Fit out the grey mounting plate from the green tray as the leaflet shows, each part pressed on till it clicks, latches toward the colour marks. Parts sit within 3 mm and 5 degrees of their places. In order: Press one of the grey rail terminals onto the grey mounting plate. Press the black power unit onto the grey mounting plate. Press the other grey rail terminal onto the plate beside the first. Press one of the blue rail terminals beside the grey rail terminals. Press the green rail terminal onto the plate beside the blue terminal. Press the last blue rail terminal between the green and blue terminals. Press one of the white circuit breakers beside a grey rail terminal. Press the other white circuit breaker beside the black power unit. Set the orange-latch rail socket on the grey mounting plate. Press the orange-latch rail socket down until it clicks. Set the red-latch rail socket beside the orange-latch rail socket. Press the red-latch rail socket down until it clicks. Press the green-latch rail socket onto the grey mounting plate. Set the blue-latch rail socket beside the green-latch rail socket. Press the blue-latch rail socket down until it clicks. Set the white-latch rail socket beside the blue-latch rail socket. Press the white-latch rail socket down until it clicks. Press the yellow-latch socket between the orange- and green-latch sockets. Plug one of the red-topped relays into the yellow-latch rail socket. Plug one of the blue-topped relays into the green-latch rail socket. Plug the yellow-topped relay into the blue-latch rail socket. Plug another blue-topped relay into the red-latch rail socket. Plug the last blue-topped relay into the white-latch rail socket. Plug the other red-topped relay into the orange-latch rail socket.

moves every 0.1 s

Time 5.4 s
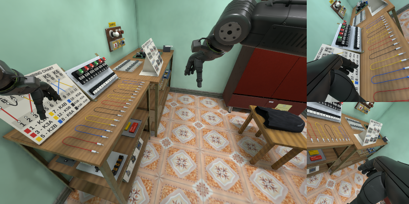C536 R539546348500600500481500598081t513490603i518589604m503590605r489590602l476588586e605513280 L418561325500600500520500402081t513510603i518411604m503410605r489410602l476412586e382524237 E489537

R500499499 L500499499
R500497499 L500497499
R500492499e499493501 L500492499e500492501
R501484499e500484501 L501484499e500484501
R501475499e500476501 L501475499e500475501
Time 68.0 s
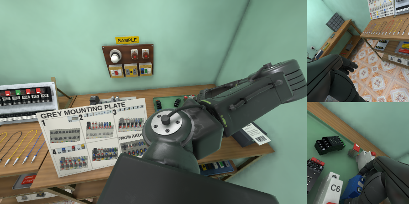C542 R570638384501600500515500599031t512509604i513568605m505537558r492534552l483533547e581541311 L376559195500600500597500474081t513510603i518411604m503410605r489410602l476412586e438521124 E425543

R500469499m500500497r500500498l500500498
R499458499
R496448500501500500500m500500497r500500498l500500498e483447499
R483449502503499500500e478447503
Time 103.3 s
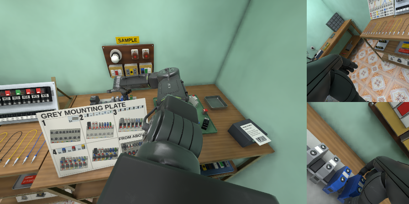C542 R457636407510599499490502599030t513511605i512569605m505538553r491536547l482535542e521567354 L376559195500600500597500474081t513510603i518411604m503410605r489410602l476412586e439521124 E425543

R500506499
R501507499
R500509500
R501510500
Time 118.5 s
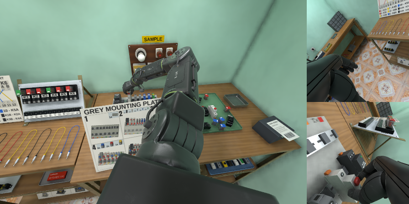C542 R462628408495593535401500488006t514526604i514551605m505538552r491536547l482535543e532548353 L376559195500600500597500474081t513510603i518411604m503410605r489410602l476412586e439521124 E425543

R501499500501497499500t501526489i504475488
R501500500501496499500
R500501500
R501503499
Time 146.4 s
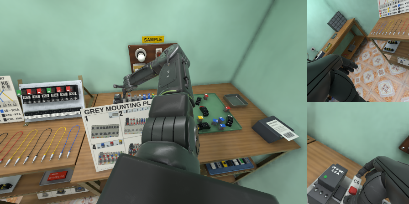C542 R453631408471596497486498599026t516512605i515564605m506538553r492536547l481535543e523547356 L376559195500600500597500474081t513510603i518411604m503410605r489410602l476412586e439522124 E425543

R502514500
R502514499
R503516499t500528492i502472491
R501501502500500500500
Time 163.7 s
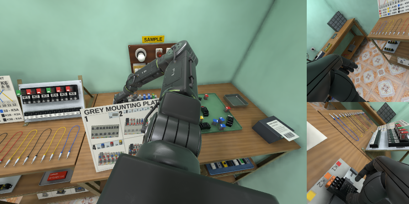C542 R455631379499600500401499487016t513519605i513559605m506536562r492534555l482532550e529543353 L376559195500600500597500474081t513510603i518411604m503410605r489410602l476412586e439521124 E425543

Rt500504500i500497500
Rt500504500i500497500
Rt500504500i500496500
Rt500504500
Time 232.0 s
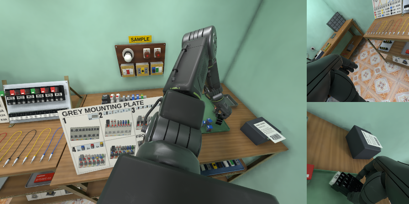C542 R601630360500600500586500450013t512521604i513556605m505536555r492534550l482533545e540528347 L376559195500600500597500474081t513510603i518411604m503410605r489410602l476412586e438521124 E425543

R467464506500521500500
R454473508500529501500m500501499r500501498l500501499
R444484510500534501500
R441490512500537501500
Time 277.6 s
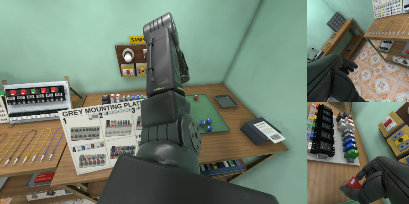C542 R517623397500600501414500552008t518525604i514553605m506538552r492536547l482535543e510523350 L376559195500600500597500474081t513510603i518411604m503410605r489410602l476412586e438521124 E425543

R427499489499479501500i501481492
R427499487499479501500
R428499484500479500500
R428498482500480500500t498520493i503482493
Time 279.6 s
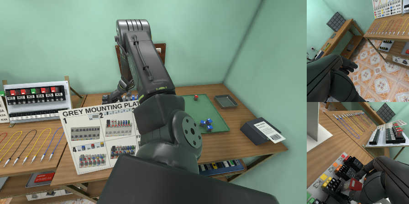C542 R448628379500600500401500487008t511525604i514553605m506538552r492536547l482535543e489524347 L376559195500600500597500474081t513510603i518411604m503410605r489410602l476412586e439521124 E425543

R501500498502505501500
R501501497503506501500
R501501497
hold
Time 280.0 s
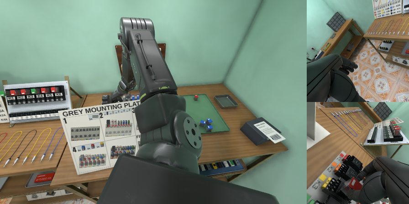C542 R448628379499600502400499492008t514525604i513553605m506538552r492536547l482535543e491523347 L376559195500600500597500474081t513510603i518411604m503410605r489410602l476412586e439521124 E425543

hold
R501500499500501500500
R501499499
hold
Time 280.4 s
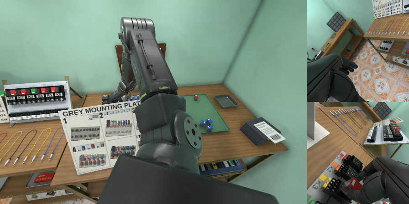C542 R448628379499600503400499494008t514525604i513553605m506538552r492536547l482535543e492523347 L376559195500600500597500474081t513510603i518411604m503410605r489410602l476412586e439521124 E425543

hold
R501499499500497500500
R501499498499494500500
R501499498499493500500
R501499498499494500500t500520493i503481492
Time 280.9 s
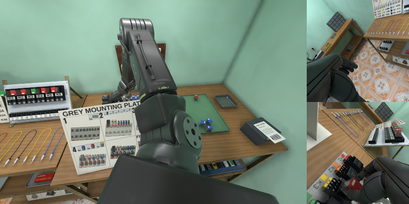C542 R448628379499600502401499489008t514525604i513553605m506538552r492536547l482535543e491523347 L376559195500600500597500474081t513510603i518411604m503410605r489410602l476412586e439521124 E425543

R501499499500496500500
hold
hold
hold
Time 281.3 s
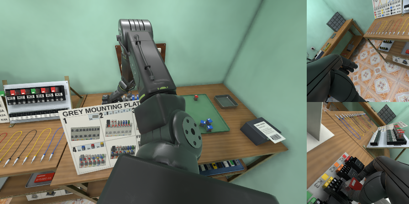C542 R448628379499600502401499486008t513525604i513553605m506538552r492536547l482535543e490524347 L376559195500600500597500474081t513510603i518411604m503410605r489410602l476412586e439521124 E425543

R501500499499499500500
R501501499499498499500
R501502499
R501502499
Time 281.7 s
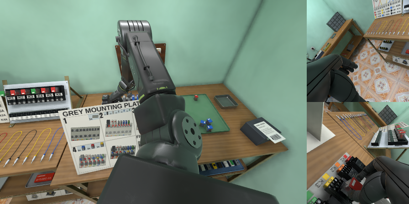C542 R448629379499600501401500484008t513525604i513553605m506538552r492536547l482535543e489524347 L376559195500600500597500474081t513510603i518411604m503410605r489410602l476412586e439521124 E425543

R501502499
R501502499
hold
hold
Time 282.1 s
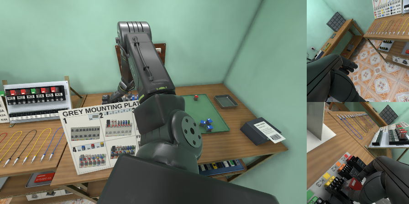C542 R448630379500600501401500484008t513525604i513553605m506538552r492536547l482535543e489525347 L376559195500600500597500474081t513510603i518411604m503410605r489410602l476412586e439521124 E425543

R501500500
hold
hold
hold
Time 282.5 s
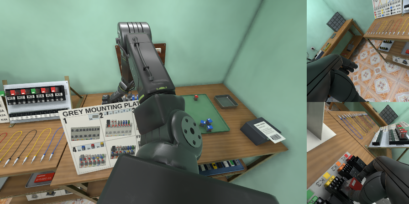C542 R448630379500600501401500484008t513525604i513553605m506538552r492536547l482535543e489525347 L376559195500600500597500474081t513510603i518411604m503410605r489410602l476412586e439521124 E425543

R501500499t502525490i505476489
R501503499t502526489i505474488
R501505499
R501507499
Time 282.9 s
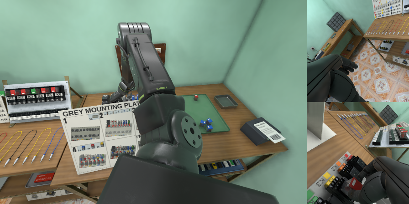C542 R448631379500600501401500484008t513525604i513553605m506538552r492536547l482535543e489526348 L376559195500600500597500474081t513510603i518411604m503410605r489410602l476412586e439521124 E425543

R501509499
R501511500
R501512500
R501514500
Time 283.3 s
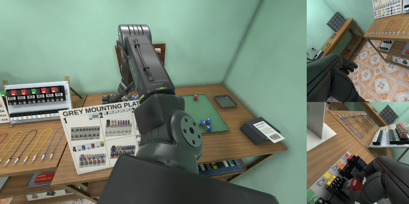C542 R448631379499600501401499484008t512525604i513553605m506538552r492536547l482535543e489527349 L376559195500600500597500474081t513510603i518411604m503410605r489410602l476412586e438522125 E425543

R501500501
R501500501
hold
hold
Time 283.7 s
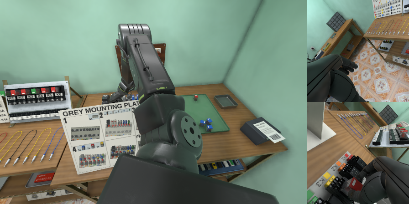C542 R448631379500600501401500484008t513525604i513552605m506538552r492536547l482535543e489526348 L376559195500600500597500474081t513510603i518411604m503410605r489410602l476412586e439521124 E425543

hold
hold
R502501499t501517495i502484494
Rt500503499i500497499
R502500500t500499500i500501500
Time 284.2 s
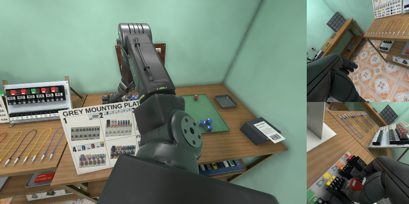C542 R448631379500600501401500484009t513524604i513554605m506538552r492536547l482535543e489526348 L376559195500600500597500474081t513510603i518411604m503410605r489410602l476412586e439521124 E425543

R501498500t500499500i500501500
R501492500t500498500i500501500
R502486500t500498500i500502500
R507477501500501500500t500492500i500508500m500499503r500499502l500499502
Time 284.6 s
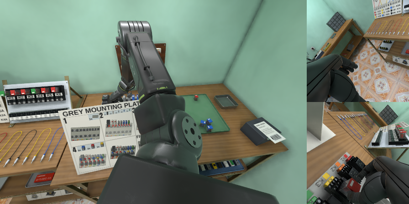C542 R448629379500600501401500484013t513522604i513556605m506538552r492536547l482535543e490525347 L376559195500600500597500474081t513510603i518411604m503410605r489410602l476412586e439521124 E425543

R515471502500504500500t500490500i500511500m500499506r500499503
R529469505500508499500t500492500i500508500m500499507r500500504l500498505
R543472509500511498500m500500506r500500504l500500503
R556478512500515498500l500500502e521476493
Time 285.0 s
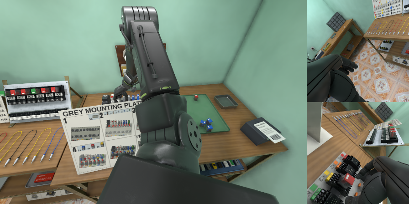C542 R458619381501600501400501492026t513513604i513566605m506537560r492535552l481533547e494516345 L377559195500600500597500474081t513510603i518411604m503410605r489410602l476412586e439521124 E425543

R564483513500517497500m499500503l501500501e523480494
R569488513499519497500r500500502l500500501e523485496
R571492512499519496500l500500501
R572495510499520496500l500500501
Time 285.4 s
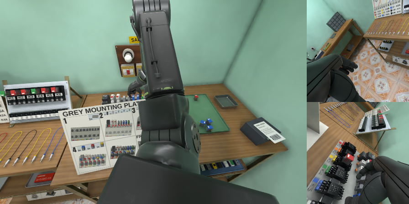C542 R479616385503600500401503513027t513512604i513566605m505536562r492535554l481533548e502511343 L376559195500600500597500474081t513510603i518411604m503410605r489410602l476412586e439521124 E425543

R573498508499520496500r500500501l500500501
R574499505499520496500
R574500503499520496500r500499501l501500501e518499500
R574500499499520496500e516500500
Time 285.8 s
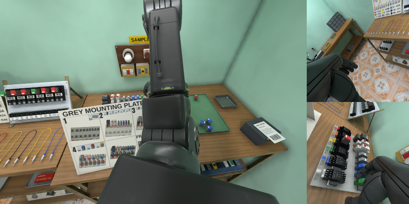C542 R502615387507600498406507534027t513512604i513566605m505536562r492534555l482533549e510509343 L376559195500600500597500474081t513510603i518411604m503410605r489410602l476412586e439521124 E425543

R573500496499520496500e515501501
R573500493499520497500e516502501
R573500489498520497500r500500501
R573500485498520497500
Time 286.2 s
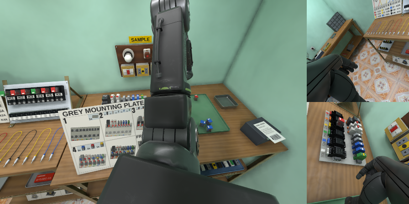C542 R525615385509599494417510554027t513512604i513566605m505536562r492534555l482533549e515509343 L376559195500600500597500474081t513510603i518411604m503410605r489410602l476412586e439521124 E425543

R572500482498520496500
R570500479498520497500
R570500476498519497500
R569501473498519497500
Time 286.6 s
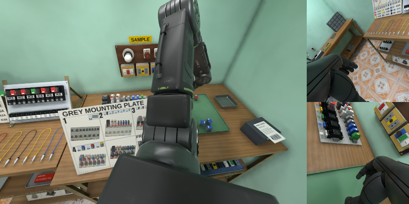C542 R548615378509599490431514571027t513512604i513566605m505536562r492534556l482533549e521512344 L376559195500600500597500474081t513510603i518411604m503410605r489410602l476412586e438521124 E425543

R568503471497519497500
R567505470497519498500
R566508468497518498500
R564513468497518498500
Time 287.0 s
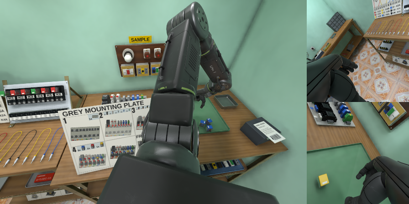C542 R566617370509599486445517582027t513512604i513566605m505536562r492534556l482533549e528518346 L376559195500600500597500474081t513510603i518411604m503410605r489410602l476412586e438521124 E425543

R561519468498517498500
R552526472498515498500
R541532477498511498500
R526533485499507498500e508547510
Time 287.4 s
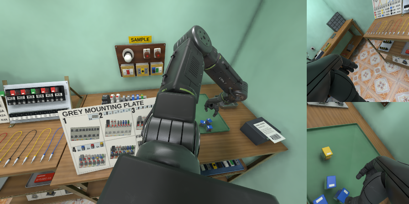C542 R585625360507598481461520590027t513512604i513566605m505536562r492534556l482533549e535531350 L376559195500600500597500474081t513510603i518411604m503410605r489410602l476412586e438521124 E425543

R514530492e503540508
R507520496500502499500
R502511498
hold
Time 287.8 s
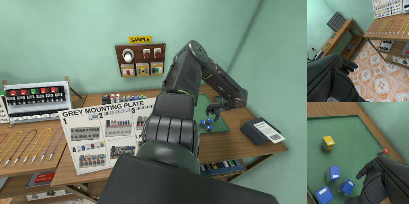C542 R587632358507598481464521591027t513512604i513566605m505536562r492534556l482533549e536542351 L376559195500600500597500474081t513510603i518411604m503410605r489410602l476412586e438522124 E425543

hold
hold
hold
R500505499
R500511499
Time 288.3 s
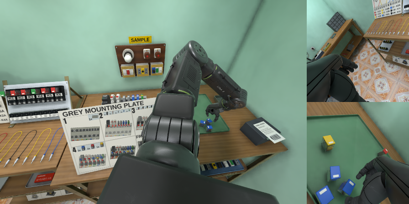C542 R587633358507598481464521591027t513512604i513566605m505536562r492534556l482533549e536542352 L376559195500600500597500474081t513510603i518411604m503410605r489410602l476412586e438522124 E425543

R500516499e499516502
R500517499e499519502
R500516499
R500514499
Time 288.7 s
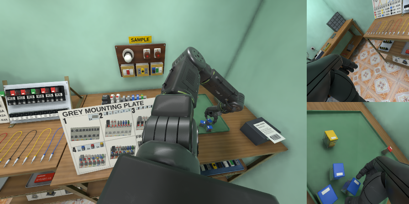C542 R587638358507598480464521591027t513512604i513566605m505536562r492534556l482533549e536548352 L376559195500600500597500474081t513510603i518411604m503410605r489410602l476412586e438521124 E425543

hold
hold
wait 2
Rt500503500i500497500
Rt500505500i500495500
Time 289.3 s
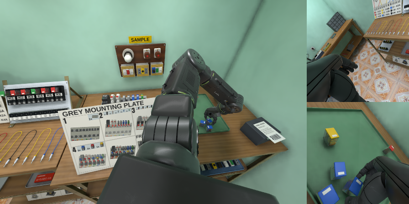C542 R587640358507598481464521591026t513513604i513565605m505536562r492534556l482533549e536549352 L376559195500600500597500474081t513510603i518411604m503410605r489410602l476412586e438521124 E425543

hold
Rt500504500i500496500
Rt500504500i500496500
Ri500496500
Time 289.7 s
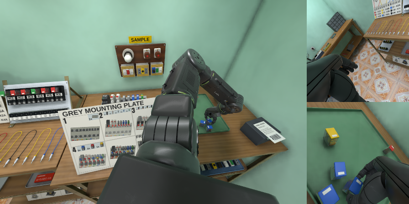C542 R587640358507598481464521591018t513518604i513560605m505536562r492534556l482533549e536549352 L376559195500600500597500474081t513510603i518411604m503410605r489410602l476412586e438521124 E425543

Rt500503500i500496500
Rt500503500i500495500
Rt500502500i500497500
Rt501510498i501490497m500500498r500500498l500500499
Rt501518495i502483494m501500497l500500498
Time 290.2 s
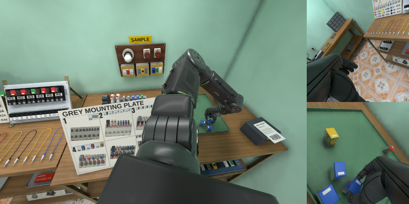C542 R587640358507598481464521591015t513520604i513557605m505536562r492534555l482533549e536549352 L376559195500600500597500474081t513510603i518411604m503410605r489410602l476412586e438521124 E425543

Rt502520494i503481493r500500497
R501499499t502521494i503481494m500500497l500500498
R501494499m500500497r500500498l501500498
R501486499r500500498
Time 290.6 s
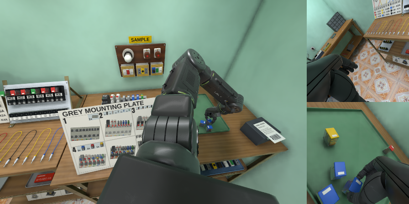C542 R587639358507598481464521591013t513521604i513557605m505536558r492534552l482533547e536549352 L376559195500600500597500474081t513510603i518411604m503410605r489410602l476412586e438521124 E425543

R500475499i502480493m500500497r500500498l500500498
R500466499
R498456500500501500500m500500497r500500498l500500498
R494452503500505500500
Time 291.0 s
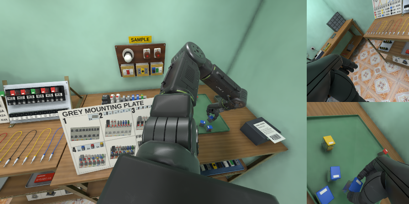C542 R587630358508598481464521591013t513521604i512557605m505537555r492534550l482533545e534542352 L376559195500600500597500474081t513510603i518411604m503410605r489410602l476412586e438521124 E425543

R483460511500515500500m500501498r500500498l500501498
R470473519500525500500
R460486525500533501500
R455492527500536501500t501519494r500501499l500501500
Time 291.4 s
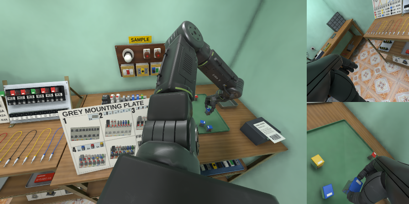C542 R579620363504598480485520597013t513521604i512557605m505537553r492534548l482534543e527527350 L376559195500600500597500474081t513510603i518411604m503410605r489410602l476412586e438521124 E425543

R454495527500537501500
R454497526500538501500
R454498525500538500500
R454498523500538500500r499501499
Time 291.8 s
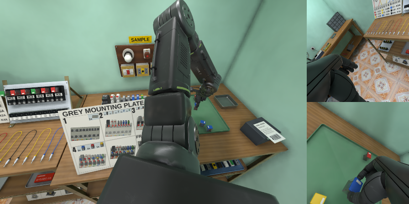C542 R564619372494598480526520594013t513522604i512557605m505537553r492535548l482535543e517515346 L376559195500600500597500474081t513510603i518411604m503410605r489410602l476412586e438521124 E425543

R454498521500537500500
R454499520500537501500
R454499518500538501500
R454499517500538500500
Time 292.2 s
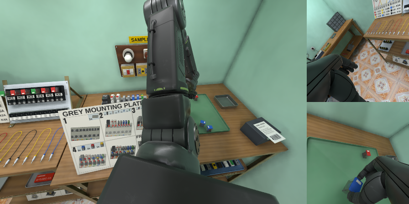C542 R549619379487598484563521575013t513522604i512557605m505537553r491536547l482535543e512509343 L376559195500600500597500474081t513510603i518411604m503410605r489410602l476412586e439521124 E425543

R453498515500538500500
R453499513500538500500
R452499511500537501500
R452499509500537501500
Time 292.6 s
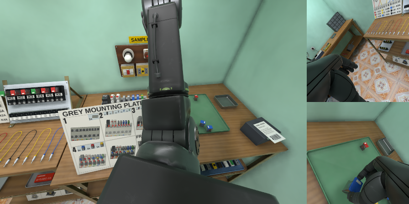C542 R534619385482598492588520542013t513522604i512557605m505537553r491536547l482535543e509507341 L376559195500600500597500474081t513510603i518411604m503410605r489410602l476412586e439521124 E425543

R451499507500537501500
R451499504500538500500
R451500502499538500500
R451500500499538501500
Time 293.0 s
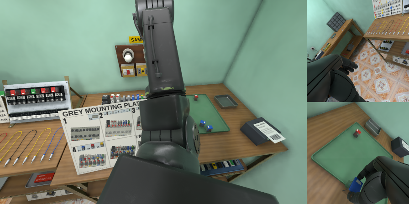C542 R518619387480598500598520502013t513522604i512557605m505537553r491536547l482535543e503509343 L376559195500600500597500474081t513510603i518411604m503410605r489410602l476412586e439521124 E425543

R450500499500537501500
R450499497500537501500
R450499495500538501500
R449499494500538501500
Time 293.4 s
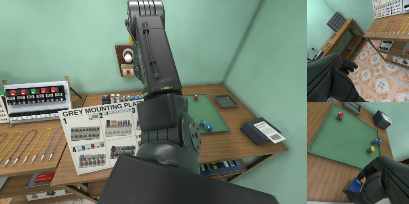C542 R502619387482598509590520462013t513522604i512557605m505537553r491536547l482535543e498514344 L376559195500600500597500474081t513510603i518411604m503410605r489410602l476412586e439521124 E425543

R449500492500538501500
R449500491500537501500e478515502
R449501490500537501500e479515501
R449502489500538501500e487515503
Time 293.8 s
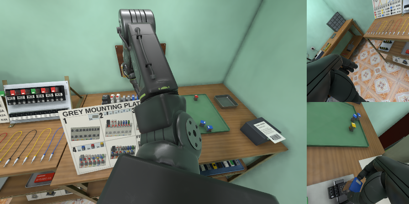C542 R485619385487598516566520428013t513522604i512557605m505537553r491536547l482535543e491518345 L376559195500600500597500474081t513510603i518411604m503410605r489410602l476412586e439521124 E425543

R449504488500538501500
R450506488500537501500e493517505
R454510488500534501500e492519505
R460514490500530501500e491520505
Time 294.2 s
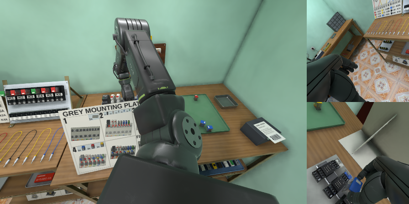C542 R468621381494598519532520407013t513522604i512557605m505537553r491536547l482535543e488524346 L377559195500600500597500474081t513510603i518411604m503410605r489410602l476412586e439521124 E425543

R472519493500522501500e492520504
R484521496501513501500
R494517498501506501500
hold
